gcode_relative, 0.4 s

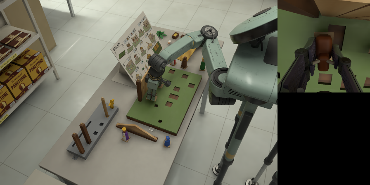R 580 24 79, 13 2 -99, 10 -99 -1, 27. Base. Camera 164 861 1142, 34 -57 -74, -89 -45 -7

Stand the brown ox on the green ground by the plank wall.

G91 G1 X10.5 Y-19.8 Z-4.3 A0.2 B-0.4 C-4.1 S0.2
